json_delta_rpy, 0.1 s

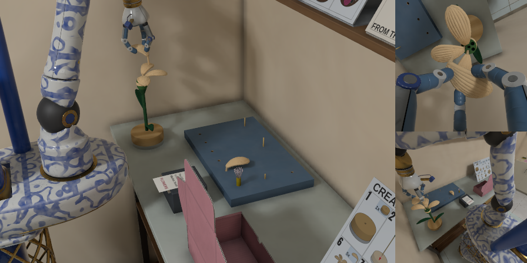R 380 345 364, 10 3 -99, -53 85 -3, 31, tips 0 -21 145, 23 11 146, -22 10 146. Base. Camera 23 -1288 958, 27 83 -49, 94 -34 -4

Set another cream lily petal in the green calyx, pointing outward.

{"arm": {"position": {"x": -7.8, "y": 6.2, "z": -7.2}, "rotation": {"roll": -0.8, "pitch": 0.7, "yaw": 0.7}, "grip": 0.11}}
